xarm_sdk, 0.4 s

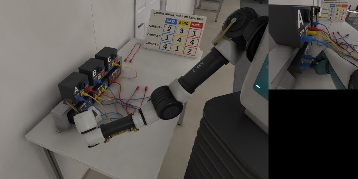R 526 -451 21, 38 -41 -83, -74 -67 -1, 0, tips 9 53 119, 18 43 122, 6 46 63, -10 43 56, -22 42 51. Base. Camera 511 247 722, -25 -75 -62, -95 32 1
arm.set_servo_cartesian([525.8, -451.1, 20.7, -179.2, -34.0, -48.4])
arm.set_gripper_position(0)
arm.move_thumb(8.5, 53.3, 119.0)
arm.move_index(18.2, 42.7, 122.4)
arm.move_middle(6.4, 45.7, 62.5)
arm.move_ring(-9.9, 42.5, 55.8)
arm.move_little(-21.8, 41.6, 51.2)
base.move(0.0, 0.0, 0.0)

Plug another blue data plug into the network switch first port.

arm.set_servo_cartesian([527.5, -451.9, 24.3, -179.0, -34.5, -48.3])
arm.move_thumb(16.6, 57.8, 115.5)
arm.move_index(19.7, 34.6, 115.9)
arm.move_middle(6.4, 44.6, 65.5)
arm.move_ring(-9.9, 41.0, 59.8)
arm.move_little(-21.3, 40.6, 54.2)
base.move(0.1, -0.1, 0.0)
